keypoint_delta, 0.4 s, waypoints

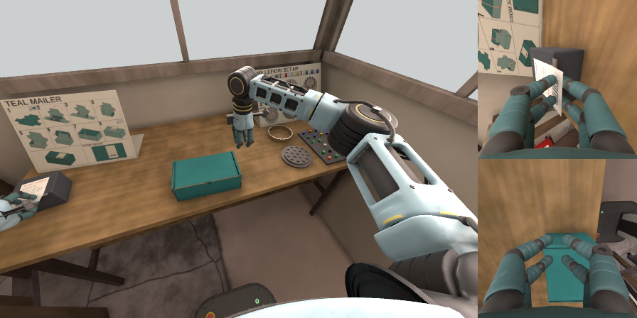R 13 394 461, 0 100 0, 25 0 -97, 12, tips 19 -14 130, 19 15 130, -19 14 131, -19 -15 130. L -685 470 250, -38 57 72, 27 82 -51, 0, tips 18 6 132, 19 -9 133, -19 -9 132, -19 7 132. Base. Camera 1351, 0 72 69, 100 0 0

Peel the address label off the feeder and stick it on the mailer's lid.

R499501501502499495499499504t500500501i500499500m500499500r500501500 L505493490502504497499497502t500491494i500516491m500516491r500484491 B500500499
